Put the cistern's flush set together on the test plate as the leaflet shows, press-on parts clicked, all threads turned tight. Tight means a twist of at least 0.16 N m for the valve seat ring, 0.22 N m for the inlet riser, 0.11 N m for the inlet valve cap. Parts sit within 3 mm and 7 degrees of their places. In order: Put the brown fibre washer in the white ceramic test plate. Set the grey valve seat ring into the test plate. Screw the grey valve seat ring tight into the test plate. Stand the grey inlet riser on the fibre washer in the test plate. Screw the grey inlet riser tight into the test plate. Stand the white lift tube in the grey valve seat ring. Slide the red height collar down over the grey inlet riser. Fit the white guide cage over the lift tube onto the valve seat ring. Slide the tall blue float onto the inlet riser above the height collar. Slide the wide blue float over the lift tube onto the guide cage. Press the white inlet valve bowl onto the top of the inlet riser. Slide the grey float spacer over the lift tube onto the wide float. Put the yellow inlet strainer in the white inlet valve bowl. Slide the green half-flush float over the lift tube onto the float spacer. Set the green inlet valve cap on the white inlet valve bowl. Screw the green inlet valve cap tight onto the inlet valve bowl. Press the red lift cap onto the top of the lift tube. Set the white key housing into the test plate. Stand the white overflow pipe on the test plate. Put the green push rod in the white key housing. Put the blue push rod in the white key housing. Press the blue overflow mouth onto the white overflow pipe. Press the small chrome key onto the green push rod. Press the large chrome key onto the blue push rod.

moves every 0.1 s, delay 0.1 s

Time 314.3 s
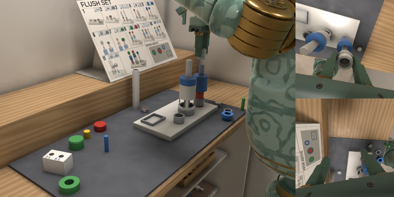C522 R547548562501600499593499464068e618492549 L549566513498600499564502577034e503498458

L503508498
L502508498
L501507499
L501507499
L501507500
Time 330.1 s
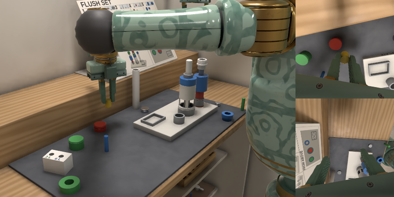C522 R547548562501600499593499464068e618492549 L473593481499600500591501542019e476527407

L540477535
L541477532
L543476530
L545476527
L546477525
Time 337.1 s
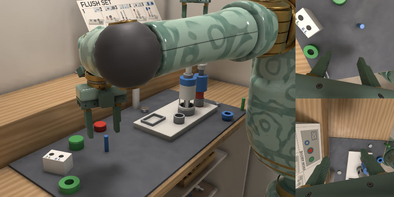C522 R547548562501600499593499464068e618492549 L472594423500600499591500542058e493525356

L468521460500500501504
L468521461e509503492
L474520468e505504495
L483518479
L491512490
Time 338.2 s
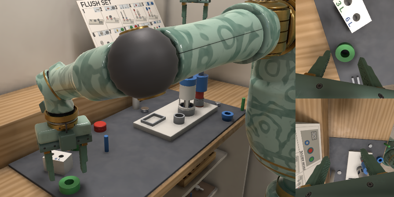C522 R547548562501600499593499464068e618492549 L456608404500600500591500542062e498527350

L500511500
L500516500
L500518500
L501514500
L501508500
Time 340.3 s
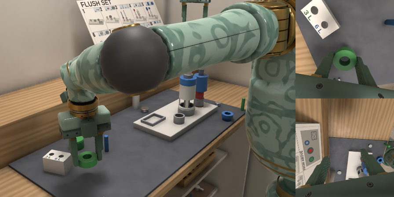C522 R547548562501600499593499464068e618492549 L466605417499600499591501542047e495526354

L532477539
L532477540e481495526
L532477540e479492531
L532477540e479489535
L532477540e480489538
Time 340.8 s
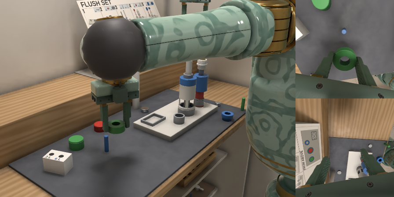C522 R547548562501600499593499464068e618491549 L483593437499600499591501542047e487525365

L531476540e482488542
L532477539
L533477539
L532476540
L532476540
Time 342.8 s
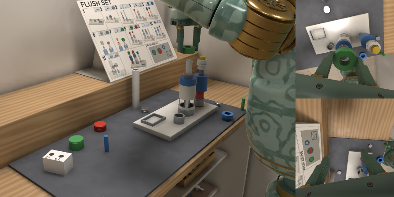C522 R547548562501600499593499464068e618492549 L535559499499600500591501542047e491496442

L502504495
L503507493
L504508492
L503508494
L501507497
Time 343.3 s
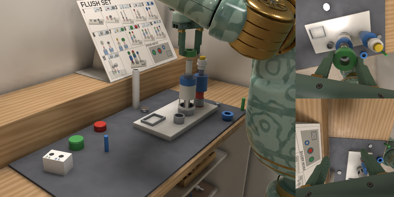C522 R547548562501600499593499464068e618492549 L536561497499600500591501542047e490497441

L500507499
L500507499
L501510499
L501516500
L501521500
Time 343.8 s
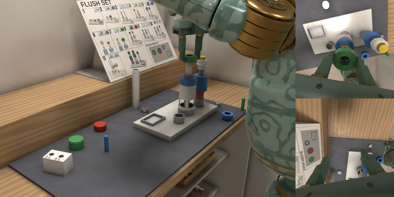C522 R547548562501600499593499464068e618492549 L536566496499600500591501542047e490500442

L500523500
L500518499
L501511499
hold
L500501500
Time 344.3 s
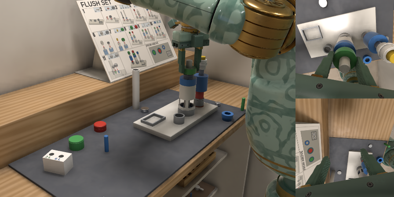C522 R547548562501600499593499464068e618492549 L536575496499600500591501542047e489506443

L500500500
hold
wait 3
L501499499
hold
hold
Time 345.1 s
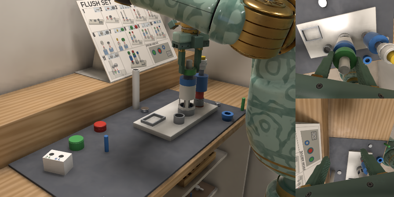C522 R547548562501600499593499464068e618492549 L536576496499600500591501542047e489506443

hold
L500499500500500500511
hold
hold
hold
L501495499
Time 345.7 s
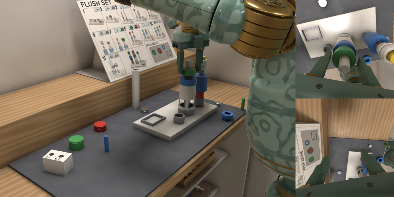C522 R547548562501600499593499464068e618492549 L536575497499600500591501542058e489506443

L501486500
L496474497
L488464493e495483481
L476469485
L463486478
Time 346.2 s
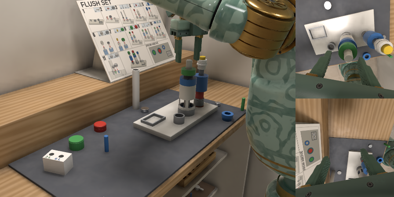C522 R547548562501600499593499464068e618492549 L533564495499600500591501542058e488500440

L455503474
L453512472
L454516472
L455517473
L456518473
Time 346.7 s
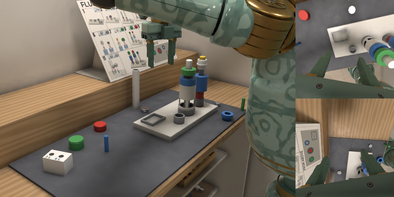C522 R547548562501600499593499464068e618492549 L510567482499600500591501541058e480505418

L455518473500500500500
L455518473
L455517473
L455517474
L456517474
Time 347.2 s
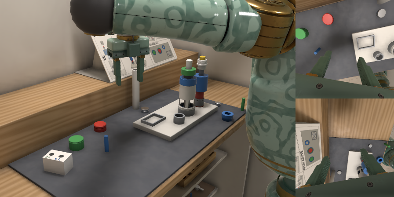C522 R547548562501600499593499464068e618492549 L486576469500600500591500541058e477515398

L456518473
L455519473
L456521474
L459524476
L463530479
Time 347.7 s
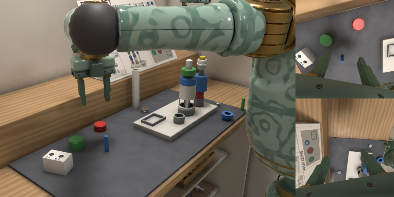C522 R547548562501600499593499464068e618492549 L463587456501600500591500541058e478522386

L469538482
L478538487500500502500
L490531494
L498519499500500501500
L500509501
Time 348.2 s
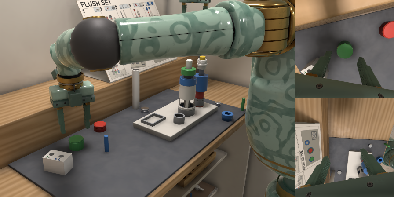C522 R547548562501600499593499464068e618492549 L451604449500600499591500541058e479528385

hold
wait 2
L501499500
L501500500
L501507500
L500514500
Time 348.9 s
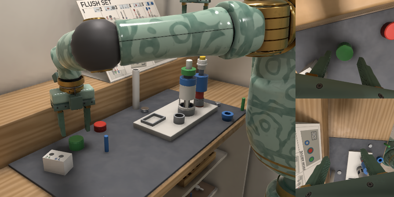C522 R547548562501600499593499464068e618492549 L451605450500600499591500542058e479529385

L500520501
L501522501
L501516500
L500508499
hold
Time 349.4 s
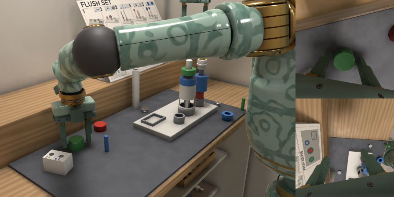C522 R547548562501600499593499464068e618492549 L452615450500600499591500541058e478532388

hold
L501500500
L501500500500500501460
L501500500500500501460
L500499500500500500460
L500499500500500500490
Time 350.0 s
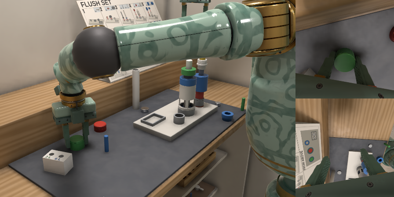C522 R547548562501600499593499464068e618492549 L452615450499600500591501542041e479533388

L501495501500500500490
L503489503500499500490
L508484509
L514483517501498500500
L518483523501497500500e497492510
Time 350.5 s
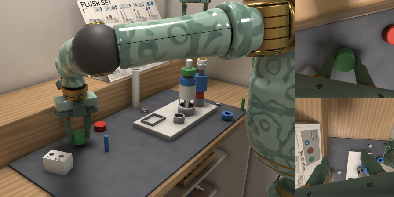C522 R547548562501600499593499464068e618492549 L454611452499600500591501542041e478531388

L521484525501496500500e496492515
L524482529501496500500
L529479534501496500500
L531478536501495500500
L533477537501495500500
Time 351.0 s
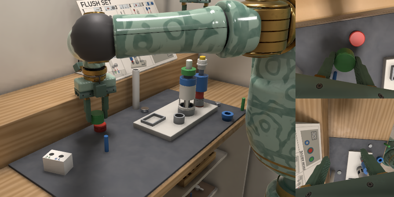C522 R547548562501600499593499464068e618492549 L466601467498600502587501549041e477528395

L535477536501495500500
L536477535501495501500
L536477533501495501500
L538477531501495500500
L539476529501495500500
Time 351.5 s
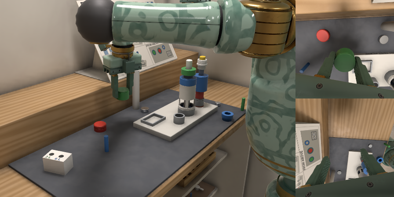C522 R547548562501600499593499464068e618492549 L484589485496600503582501557041e476522410

L540476528501495501500
L541476527501495501500e509478533
L543477525501495500500
L545476523501495500500
L545476521501495501500
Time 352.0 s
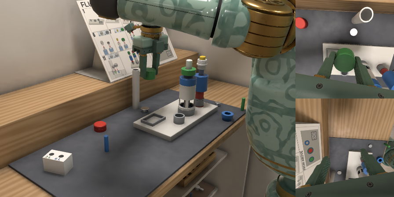C522 R547548562501600499593499464068e618492549 L506577499495600504576501565041e480512428

L546476519502495501500
L546477517502495500500
L547477516501495500500
L548477515501494501500
L548477515501494501500
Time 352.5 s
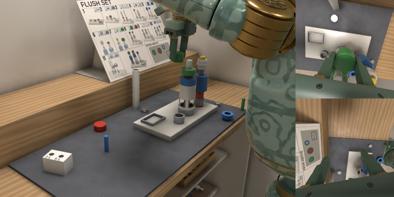C522 R547548562501600499593499464068e618492549 L530566507492600506570501572041e491500444

L548478513501495500500
L541484511501496500500
L528495507
L514502503501499500500
hold
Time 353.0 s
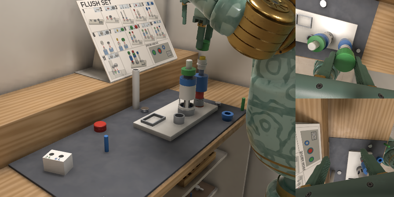C522 R547548562501600499593499464068e618492549 L549559513490599506564502577041e506490456

L500500499500500500500
hold
hold
L501506500
L501512500
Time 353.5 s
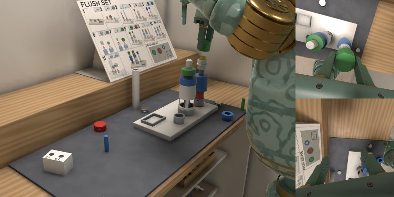C522 R547548562501600499593499464068e618492549 L550559513490599506564501577041e506490457

L501516499
L500515499
L500512499
L500508500
L500504501
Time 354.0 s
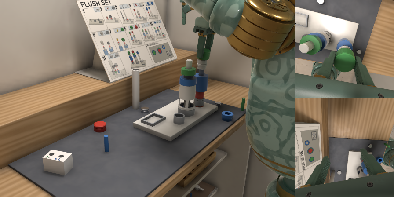C522 R547548562501600499593499464068e618492549 L550567513490599506564501577041e506494458

L499502501
L498501501499500499500
L499502501498500497500
L500503500496500495500
L500504500496500494500
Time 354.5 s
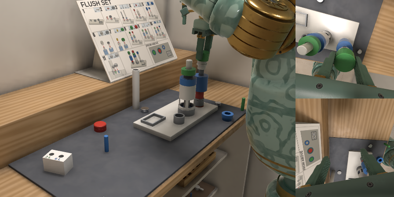C522 R547548562501600499593499464068e618492549 L550568513493600504564502577041e505496459

L500503500497500495500
L500502500499504498500
L501501500499522499500
L501501500500542499500
L501502499500553499500e491526501
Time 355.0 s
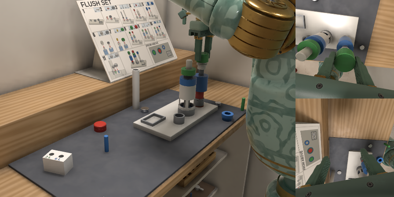C522 R547548562501600499593499464068e618492549 L550569513498600499579502562041e503500459

L501502499500555500500
L501502499499555500500
L501502499499556499500
L501502499499556499500e497528503
L501503498499556500500
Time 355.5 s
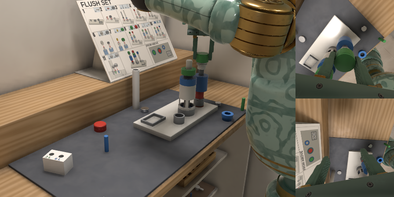C522 R547548562501600499593499464068e618492549 L550569513499600500595501469041e500511460

L501503498499556499500
L501503498499555499500
L501503498498556499500e502525502
L501503498498555500500
L501503497498555499500
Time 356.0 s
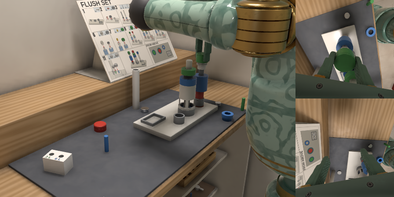C522 R547548562501600499593499464068e618492549 L550569513499600500526501403041e500523461

L501504497498556499500e504525502
L501504497498556499500e506526503
L501504497498556500500e505519502
L501504497498556500500e503509501
L501504497499556500500e501505500
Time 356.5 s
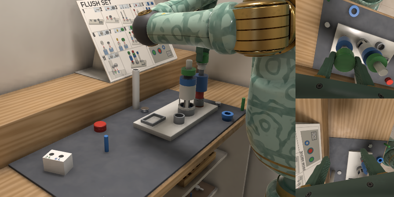C522 R547548562501600499593499464068e618492549 L550569514499600501434500425041e502534462

L501504497499556500500e501503500
L500504497498553499500e501501501
L501504497498541500500
L501504497499528500500e500502500
L501504497499520500500e500502499
